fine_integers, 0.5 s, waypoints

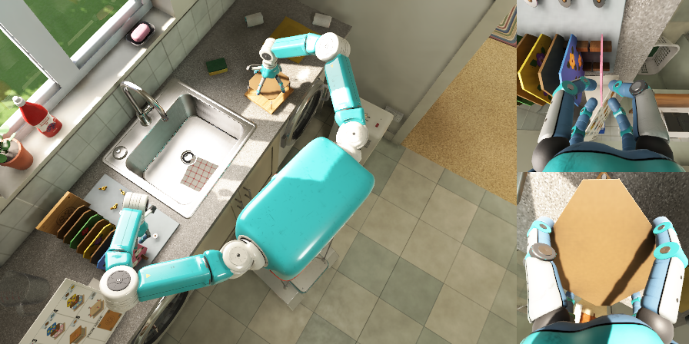R 531 -401 96, 1 0 -100, 7 -100 0, 126, tips 0 -81 118, 81 0 118, 0 79 119, -79 0 119. L 379 475 184, -9 49 -87, -57 -73 -36, 28, tips 0 20 123, 21 0 123, 0 -21 123, -20 0 123. Base. Camera -115 295 1438, 26 -24 -93, -72 -69 -3
53111,-40082,9598,-31355,-1142,-82,12610,0,-8100,11799,8103,0,11781,0,7900,11896,-7928,0,11920,37932,47464,18363,-25407,7751,3231,2766,0,2025,12311,2097,0,12345,0,-2081,12341,-2029,0,12310,0,0,0

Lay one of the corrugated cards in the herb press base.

53279,-40130,8167,-31421,-1010,22,12610,0,-7395,12134,7003,0,12230,-100,6715,12382,-6742,0,12412,37918,48026,17227,-25413,7750,3227,2851,0,1971,12258,2086,0,12349,0,-2114,12358,-1989,0,12275,-1,-3,9
